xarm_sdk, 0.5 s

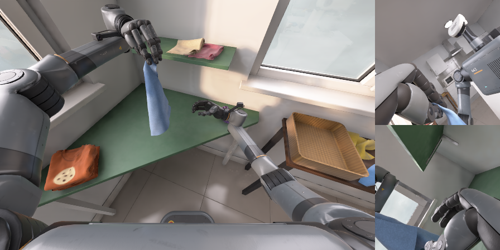R 572 -50 974, -48 86 18, 87 49 0, 34, tips 16 21 123, 26 72 125, 6 72 125, -15 72 121. L 510 109 1236, -52 -49 -70, 49 50 -72, 0, tips 11 -40 123, 23 -45 123, 6 -52 127, -13 -48 121. Base. Head 0 50. Camera 127 0 1397, 64 0 -77, 0 -100 0
right.set_servo_cartesian([572.3, -50.3, 973.6, 1.3, -79.5, -62.0])
right.set_gripper_position(304)
right.move_thumb(16.4, 21.1, 123.4)
right.move_index(25.7, 71.5, 125.1)
right.move_middle(5.6, 72.4, 124.8)
right.move_ring(-14.9, 72.4, 121.2)
left.set_servo_cartesian([509.7, 109.4, 1235.6, -134.3, -0.9, 134.2])
left.set_gripper_position(0)
left.move_thumb(10.5, -40.4, 123.0)
left.move_index(23.3, -44.5, 122.8)
left.move_middle(5.6, -51.7, 127.0)
left.move_ring(-12.6, -48.0, 121.3)
base.move(0.0, 0.0, 0.0)
head.move(0.1, 50.5)

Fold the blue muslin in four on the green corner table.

right.set_servo_cartesian([572.3, -50.1, 973.6, 1.3, -79.5, -62.0])
right.move_thumb(15.6, 21.2, 123.5)
right.move_index(26.1, 71.5, 125.1)
right.move_middle(5.6, 72.7, 124.8)
right.move_ring(-14.8, 72.0, 121.5)
left.set_servo_cartesian([508.2, 108.4, 1236.6, -125.8, -0.8, 134.1])
left.move_thumb(20.5, -68.5, 109.6)
left.move_index(21.8, -32.1, 116.1)
left.move_middle(5.6, -39.0, 119.6)
left.move_ring(-13.1, -47.9, 121.3)
base.move(-0.1, 0.0, 0.0)
